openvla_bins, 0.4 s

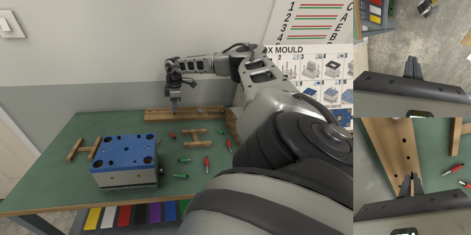R -10 -42 704, 0 80 60, 11 59 -80, 9. L -392 252 33, -1 80 60, 16 59 -79, 0. Base. Head -54 36. Camera 444, 0 -80 -59

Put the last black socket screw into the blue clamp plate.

104 128 83 127 82 95 0 128 128 128 128 128 128 12 128 128 128 128 128
